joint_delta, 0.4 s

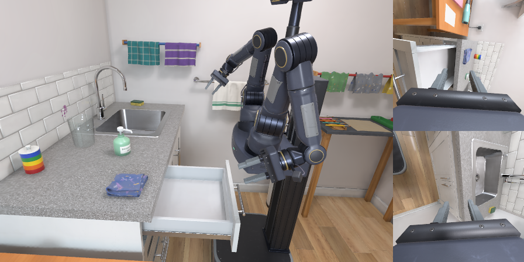R joints -88 43 -147 134 54 58 3, 311 -329 1145, 58 1 -82, 82 1 58, 45. L joints 75 15 -37 136 73 84 98, 187 435 1032, 91 2 -42, 42 1 91, 53. Torso joints 592. Base. Camera 327 1079 1451, 4 -92 -39, -100 -6 3

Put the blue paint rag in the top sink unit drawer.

R500500500500500500499500 L483508514473471495466500 B500500500
